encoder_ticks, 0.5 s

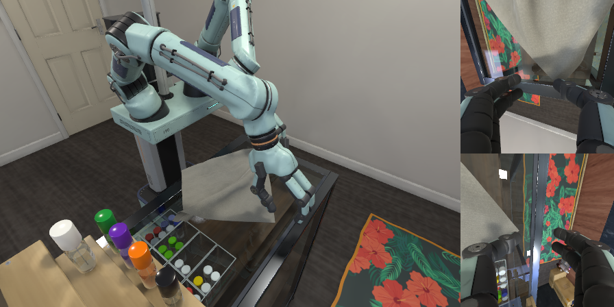R joints 9 48 11 61 -49 58 -6, 839 -324 1021, 40 0 -91, 91 0 40, 60, tips 0 -42 177, 15 40 178, -15 40 178. L joints -36 46 -2 96 -59 45 56, 638 -76 988, 40 0 -92, -92 0 -40, 59, tips 0 42 176, 15 -40 178, -15 -40 178. Torso joints 525. Camera 974 -700 1487, -50 61 -61, 78 63 -1
2150,2590,2169,2745,1496,2707,1974,60,0,-42,177,15,40,178,-15,40,178,1641,2568,2026,3136,1374,2564,2690,59,0,42,176,15,-40,178,-15,-40,178,525

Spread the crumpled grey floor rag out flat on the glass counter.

2155,2594,2168,2758,1498,2685,1986,61,0,-42,177,15,41,178,-15,41,178,1638,2572,2020,3141,1367,2554,2704,66,0,48,177,15,-40,178,-15,-40,178,524
